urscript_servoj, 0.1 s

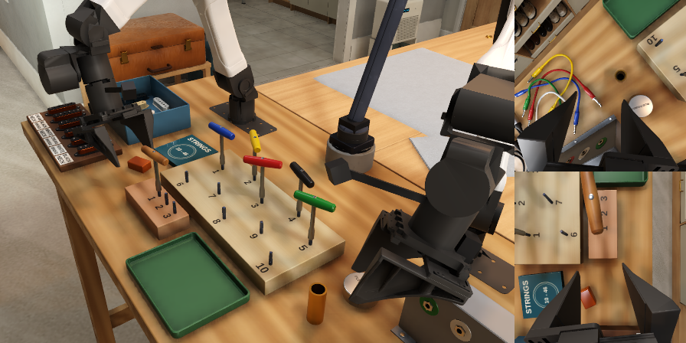R joints 1 18 102 59 65 84, 399 -180 77, 1 43 -90, 99 12 7, 71. L joints -18 -24 134 48 77 109, 334 307 112, 42 -10 -90, -75 -59 -29, 75. Camera 696 558 541, -52 -65 -55, -79 62 1
servoj([0.0229, 0.3058, 1.7886, 1.0256, 1.1314, 1.4628]) # right
rq_move(14) # right
servoj([-0.3200, -0.4268, 2.3418, 0.8371, 1.3400, 1.9111]) # left
rq_move(0) # left

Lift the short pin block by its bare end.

servoj([0.0229, 0.2989, 1.8447, 0.9624, 1.0889, 1.6153]) # right
